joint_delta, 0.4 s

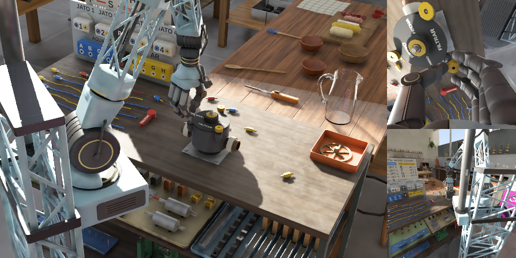R joints 8 22 42 126 -23 40 -139, 496 235 1003, -1 -1 -100, -99 -16 1, 21, tips 0 -18 174, 30 10 174, 0 26 179, -30 10 175. Torso joints 519. Base. Camera -321 -1158 2010, 43 71 -56, 87 -50 4

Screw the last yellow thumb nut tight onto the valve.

R497503496500494496506485t500511495i500500500m500478492r500500500 B500500500
